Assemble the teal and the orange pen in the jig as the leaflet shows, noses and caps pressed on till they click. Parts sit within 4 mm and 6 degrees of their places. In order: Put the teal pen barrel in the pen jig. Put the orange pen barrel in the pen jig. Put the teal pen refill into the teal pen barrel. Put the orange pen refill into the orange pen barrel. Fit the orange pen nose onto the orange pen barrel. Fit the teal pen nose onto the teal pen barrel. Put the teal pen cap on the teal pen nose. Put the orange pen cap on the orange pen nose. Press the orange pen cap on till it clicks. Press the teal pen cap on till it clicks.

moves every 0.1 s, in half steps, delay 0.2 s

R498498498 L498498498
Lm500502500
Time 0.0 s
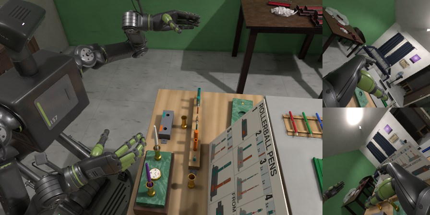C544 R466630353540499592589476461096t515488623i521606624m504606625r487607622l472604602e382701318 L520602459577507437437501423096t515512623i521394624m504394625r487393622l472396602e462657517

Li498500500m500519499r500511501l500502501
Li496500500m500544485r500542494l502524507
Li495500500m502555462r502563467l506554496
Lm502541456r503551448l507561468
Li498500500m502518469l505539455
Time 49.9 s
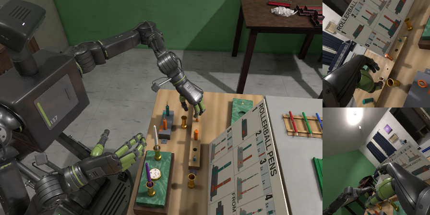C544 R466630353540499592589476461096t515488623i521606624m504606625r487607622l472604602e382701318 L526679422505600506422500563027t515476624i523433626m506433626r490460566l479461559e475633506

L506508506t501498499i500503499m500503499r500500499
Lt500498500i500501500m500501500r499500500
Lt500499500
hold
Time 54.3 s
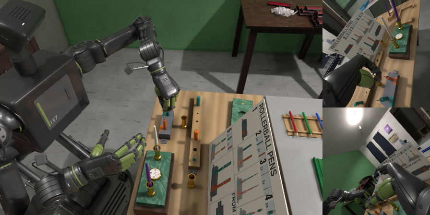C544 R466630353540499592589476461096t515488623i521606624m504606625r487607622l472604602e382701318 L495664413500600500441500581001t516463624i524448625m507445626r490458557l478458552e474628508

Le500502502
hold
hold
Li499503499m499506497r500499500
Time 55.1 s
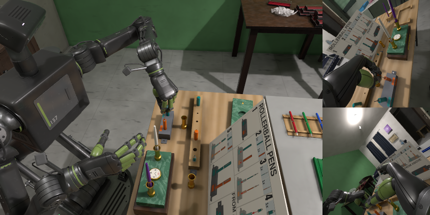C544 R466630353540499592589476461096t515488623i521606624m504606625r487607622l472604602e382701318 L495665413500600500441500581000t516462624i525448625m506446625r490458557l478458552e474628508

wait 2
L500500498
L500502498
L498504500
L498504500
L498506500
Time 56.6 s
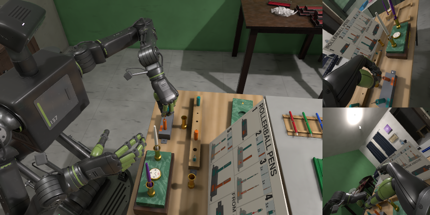C544 R466630353540499592589476461096t515488623i521606624m504606625r487607622l472604602e382701318 L495670413500600500441500581000t516462624i525448625m506446625r490458557l478458552e474630508

L498510500
L498508500
L498508500
L498510500
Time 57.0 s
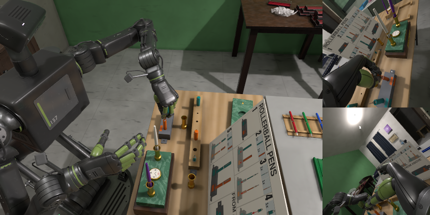C544 R466630353540499592589476461096t515488623i521606624m504606625r487607622l472604602e382701318 L495672413500600500441500581000t516462624i525448625m506446625r490458557l478458552e474631508

L498510500
L498508500
L498506500
hold
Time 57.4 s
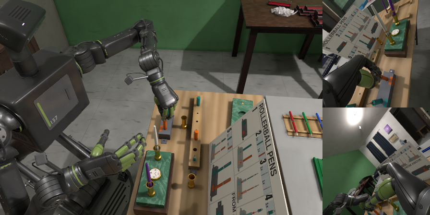C544 R466630353540499592589476461096t515488623i521606624m504606625r487607622l472604602e382701318 L495675412500600500441500581000t516462624i524448625m506446625r490458557l478458552e474631508

L498498500
hold
L500498500
hold
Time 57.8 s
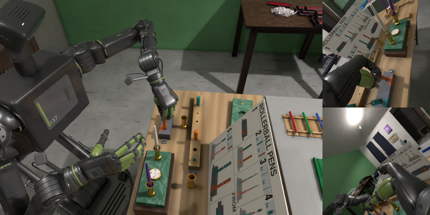C544 R466630353540499592589476461096t515488623i521606624m504606625r487607622l472604602e382701318 L495675412500600500441500581000t516462624i524449625m506446625r490458557l478458552e474631508

hold
hold
L498498504
L500496506
L500498504
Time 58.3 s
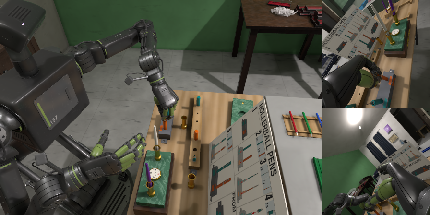C544 R466630353540499592589476461096t515488623i521606624m504606625r487607622l472604602e382701318 L495675413500600500441500581000t516463624i524449625m506446625r490458557l478458552e474632508

L498504500
L496504496
L497500492
L497498490
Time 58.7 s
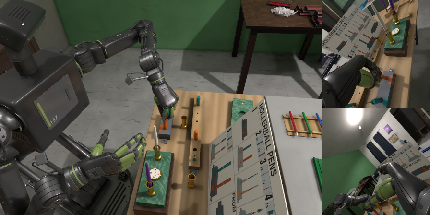C544 R466630353540499592589476461096t515488623i521606624m504606625r487607622l472604602e382701318 L495675413500600500441500581000t516462624i524448625m506446625r490458557l478458552e473632509

L497498492
L498498498
L500500502
L500502504
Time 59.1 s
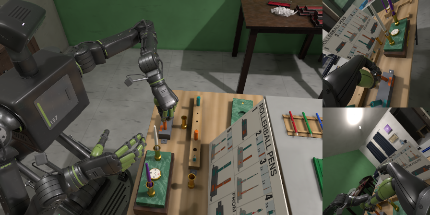C544 R466630353540499592589476461096t515488623i521606624m504606625r487607622l472604602e382701318 L495675412500600500441500581000t516462624i524448625m506446625r490458557l478458552e474632507

L498502506
L498500504
hold
hold
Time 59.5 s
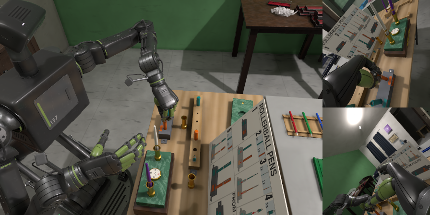C544 R466630353540499592589476461096t515488623i521606624m504606625r487607622l472604602e382701318 L495676413500600500441500581000t516462624i524449625m506446625r490458557l478458552e474632508

hold
L498500500t499490497m500507497
L498506500t500486496i498505499m499509496
L498512500t500486495i498505498r500499499
L498516500i498506498m499509495l500500499
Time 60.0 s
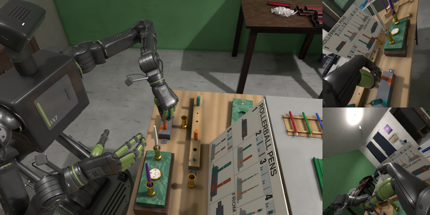C544 R466630353540499592589476461096t515488623i521606624m504606625r487607622l472604602e382701318 L495676412500600500441500581000t516462624i524448626m506446625r490458557l478458552e474632508

L498520502
L498524502
L498526502
L498530502t501486495i498505498m501505499
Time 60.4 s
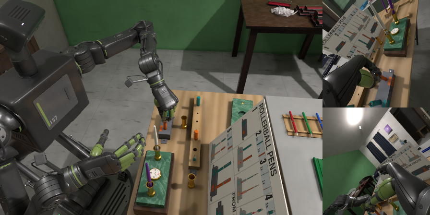C544 R466630353540499592589476461096t515488623i521606624m504606625r487607622l472604602e382701318 L496677412501600499441501581000t516463624i524451625m505448623r490457556l478458551e474633508

L498532504
hold
hold
hold
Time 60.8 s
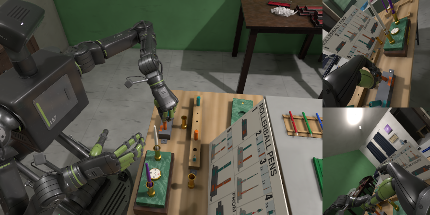C544 R466630354540499592589476461096t515488623i521606624m504606625r487607622l472604602e382701318 L496678412502600499442502581000t517464624i523451625m506449622r490457556l478458551e474633508

L500506500502500502500
L498510502502500504500
L498510502502500504500t499490497i499501499m500501500r500501502l500501501
L496504504t498500499i501492500m500493501r500501503l501502505
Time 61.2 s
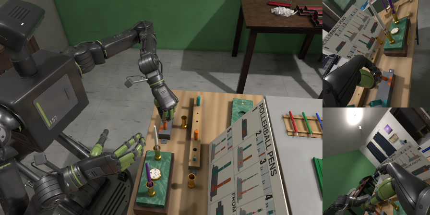C544 R466630353540499592589476461096t515488623i521606624m504606625r487607622l472604602e382701318 L496677412502600499442502581000t517464624i524450625m506448623r490457556l478458551e474633508

L496504502t498506500i501487500m500488502r500502508
L498502500t498508500i500487500m500488502r500502507l501501507
L498490500i499489500m500489503
L498476500i499496500m501490503r500501503
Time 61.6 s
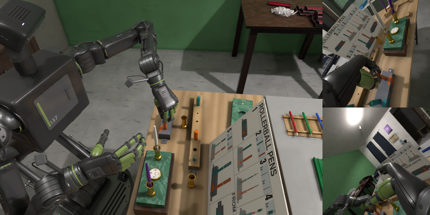C544 R466630353540499592589476461096t515488623i521606624m504606625r487607622l472604602e382701318 L495677412500600500442500581012t516468624i524439625m506441623r490459563l479461556e474633508

L498460500i500500501m500496501l500500501
L500450498i500502500m500501500
L509450485500504500500m500503500
L521458465500508500500
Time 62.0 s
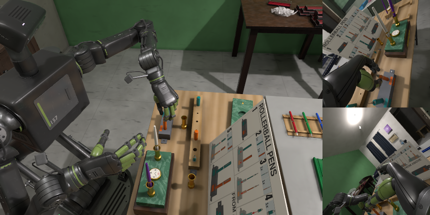C544 R466630353540499592589476461096t515488623i521606624m504606625r487607622l472604602e382701318 L496670412500600500442500581022t515471624i524435626m506433626r490460566l479461559e474631508

L538472443500510500500
L550488423500512500500t500499500e539490427
L554508416500514500500e538496421
L554526418500514500500e534508418
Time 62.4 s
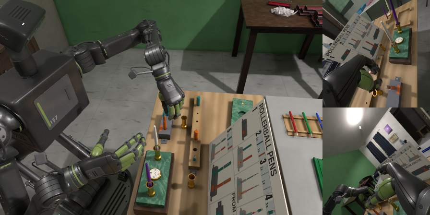C544 R466630353540499592589476461096t515488623i521606624m504606625r487607622l472604602e382701318 L503664401499600500448499585020t515471624i524436625m506435626r490460566l478461559e481628496

L552544424498514498500e527522426
L547556427498514498500e521524429
L543560435498514498500
L538558445498512498500
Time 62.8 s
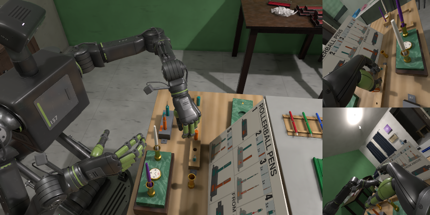C544 R466630353540499592589476461096t515488623i521606624m504606625r487607622l472604602e382701318 L515673384499600500457499590019t515470624i524436625m506435626r490460566l478461559e487631479

L527544462498510498500
L514530479
L505514492500502500500
L500504500
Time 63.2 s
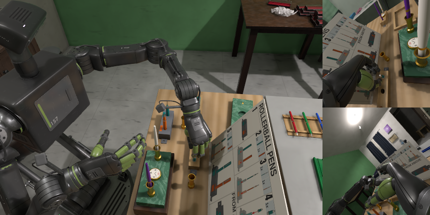C544 R466630353540499592589476461096t515488623i521606624m504606625r487607622l472604602e383701318 L522683375500600500464500593019t515470624i524436625m506435626r490460566l478461559e489636469

hold
hold
L500504502498500498500
L500512502
L498524502
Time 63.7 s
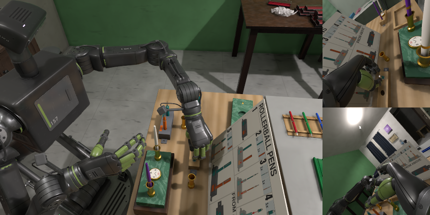C544 R466630353540499592589476461096t515488623i521606624m504606625r487607622l472604602e383701318 L522684375500600500464500593019t515470624i524436625m506435626r490460566l478461559e489637469

L498532502t500496500i500504500m500506499
L498528502
L500518502i500504500m500505500
Lt500497500i500504500m500504500
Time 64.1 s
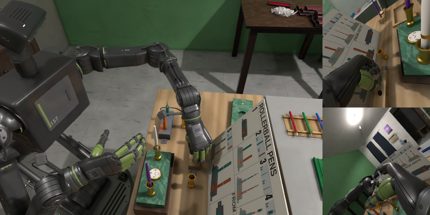C544 R466630353540499592589476461096t515488623i521606624m504606625r487607622l472604602e383701318 L522690375500600500464500593013t515468624i524439625m506440625r490460566l478461559e489640469

Lt500497500i500504500m500504500
Lt500497500i500504500m500505500
Lt500497500i500504500m500505500
Lt500501500i500504500m500499500
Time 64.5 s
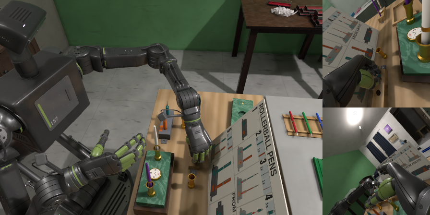C544 R466630353540499592589476461096t515488623i521606624m504606625r487607622l472604602e383701318 L522691375500600500464500593005t515465624i524443625m506444625r490460566l478461559e489641469

Li500505500m500499500
Lt500497499i500501499m500502499
Lt500492498i499501499m500505499r500499498l500500499
Lt500494499i499499499m500504499r500500497l501500497
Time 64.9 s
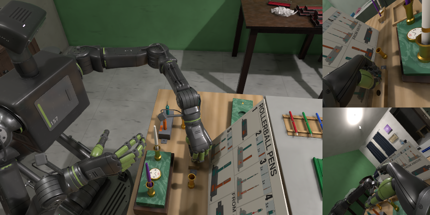C544 R466630353540499592589476461096t515488623i521606624m504606625r487607622l472604602e383701318 L522691375500600500464500593005t515466624i524447626m507445625r490460566l478461559e489641469

Lt500494499i499501500
Li500503499m499504498r500500497
Ll500500498
Lr500499498
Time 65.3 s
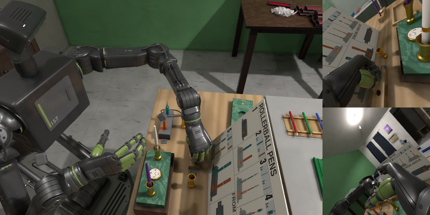C544 R466630353540499592589476461096t515488623i521606624m504606625r487607622l472604602e383701318 L522691375500600500464500593003t516463624i524445626m507445626r490460563l479461557e489641470

L498498502i499502499r500499498l500499498
hold
hold
L498488502
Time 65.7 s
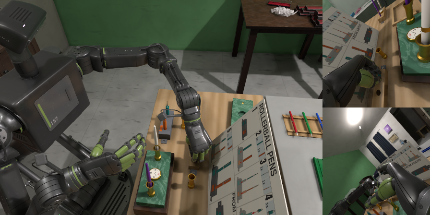C544 R466630353540499592589476461096t515488623i521606624m504606625r487607622l472604602e383701318 L522691375500600500464500593002t515464624i524446625m506446625r490459560l479460554e489641470

L496476504
L491456519500496498500
L485442539500494498500
L478434559500492500500e490466559
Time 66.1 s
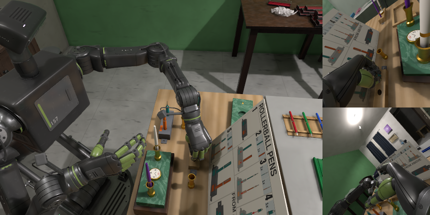C544 R466630353540499592589476461096t515488623i521606624m504606625r487607622l472604602e383701318 L521687377501600500463500593002t516464624i523445625m506446625r490459560l479460554e489639472

L471434574500488500500e483464575
L466438586500488500500e476466580
L463446592500488502500t500494498r499499499l500500499
L461454593500488502500t500493497i499504499m500505498r499499498l500499498
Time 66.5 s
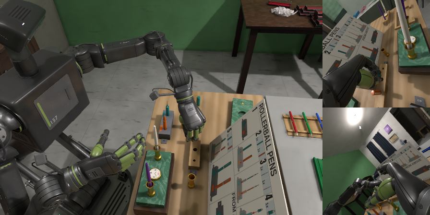C544 R466630353540499592589476461096t515488623i521606624m504606625r487607622l472604602e382701318 L515673392501600499456501590002t516464624i523445625m506446625r490459560l479460554e485631487

L461462595502488500500t500492497
L461474597502490500500r500499498
L459482599500490502500l500500499
L461490597500490502500
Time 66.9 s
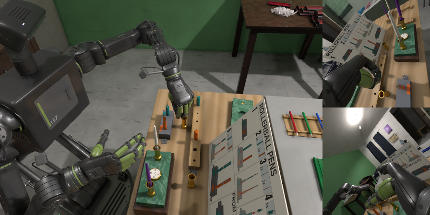C544 R466630353540499592589476461096t515488623i521606624m504606625r487607622l472604602e382701318 L507665412502600499448501586002t516463624i523446625m506446626r490458558l478459552e475630506

L464496588502490502500
L473502564502492502500
L483502539
L491502517500498500500t499494499i500503499m500504498
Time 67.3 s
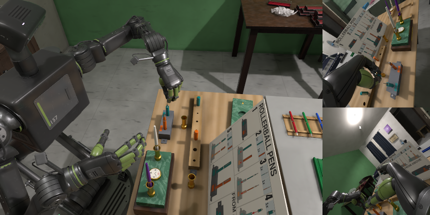C544 R466630354540499592589476461096t515488623i521606624m504606625r487607622l472604602e382701318 L499664431501600499442501582002t516463624i523446625m506446626r490457557l478459552e462632521

Lt499496499l501500501
L498498498502500500500i500502499r500500501
Lt499495498
Lr500501501
